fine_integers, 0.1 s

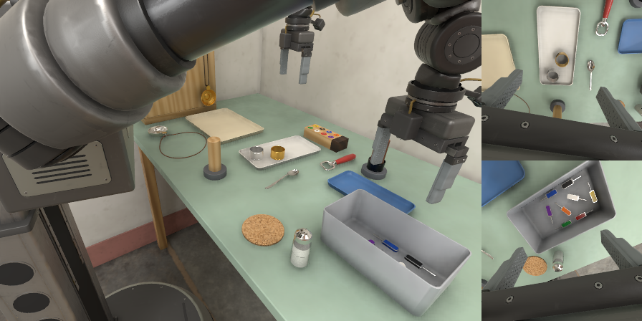R 562 -287 216, 0 0 -100, 0 -100 0, 110. L 594 176 276, 0 0 -100, 0 -100 0, 110. Base. Camera 171 -565 471, 29 81 -51, 94 -33 1
56191,-28733,21617,31415,4,32,11000,59377,17632,27566,31410,-7,27,11000,0,0,0

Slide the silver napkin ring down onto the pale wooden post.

56338,-28814,21476,31422,-1,4,11000,59560,17496,27446,31416,-6,-2,11000,9,0,-10
